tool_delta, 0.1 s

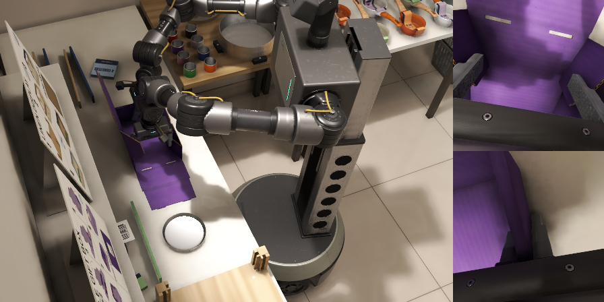R -242 1655 1432, -29 95 -11, -36 -1 93, 10. L -159 1616 1258, 0 100 -1, -93 0 -36, 110. Base. Camera 1675, 5 79 61, 100 -6 0

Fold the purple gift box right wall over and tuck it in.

R498502515500505500499 L498493502500500500501 B500500500
